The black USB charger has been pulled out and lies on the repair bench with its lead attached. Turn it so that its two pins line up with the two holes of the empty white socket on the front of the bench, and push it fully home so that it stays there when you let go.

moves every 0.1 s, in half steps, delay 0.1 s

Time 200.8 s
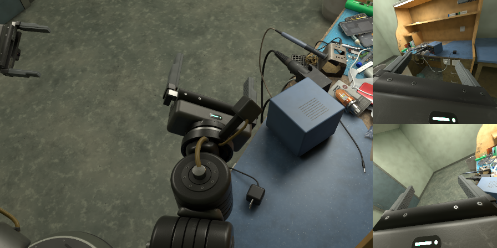C554 R503606352511507599591540487110e485651250 L399650419599507485484538409110e275675427

hold
R500494500 L500494500
R500480500e500480500 L500480500e500482500
R500462500e500464500 L500464500e500462500
R498448500e500450500 L500450500e500450500
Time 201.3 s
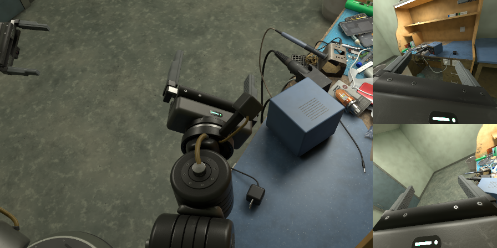C554 R504603352511507599591540487110e485650250 L399648419599507485484538409110e275674427

R498446499e502448500 L498446499e501448504
R500450500e502450500 L498448500e501452504
R500460500e498458500 L500458500e500458498
R500476500e494474501 L502476500e498470492
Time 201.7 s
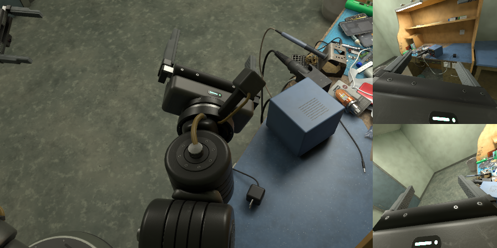C554 R503593352511507599591540487110e486639250 L398637419599507485484538409110e275663428

hold
hold
hold
hold
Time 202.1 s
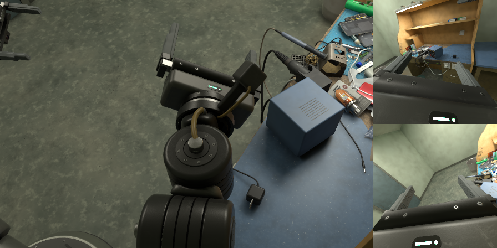C554 R503591352511507599591540487110e485637250 L399635419599507485484538409110e275660426

L498498500
hold
R503500503501502504500
R513506509505506511500
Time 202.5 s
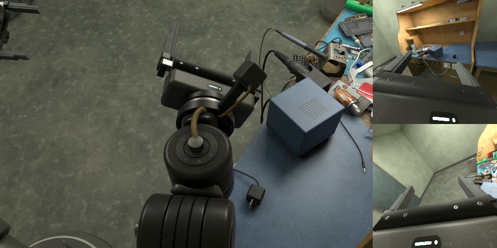C554 R503591352511507599591540487110e485636250 L398635419599507485484538409110e275660427

R527514516510510522500
R543522525515516536500
R555534532520524549500e486544526
R565550540523530562500e481554531
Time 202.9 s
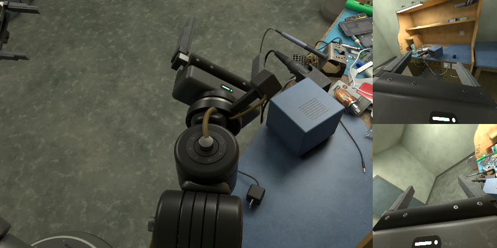C554 R508593355516503599583553484110e484641253 L398635419599507485484538409110e275660427

R569572545526534574500e474562539
R572594550529538584500e467570551
R567620556531542593500e461576559
R554648561531548602500e455578569
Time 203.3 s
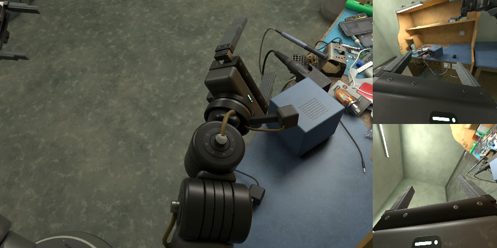C554 R523610365541501591536592483110e479652261 L399635419599507485484538409110e275660427

R533676566528552608500e448578574
R506700568520554606500e444570582
R486718563492550584500e457552576
R480724544450536547500e483524564 L500500500
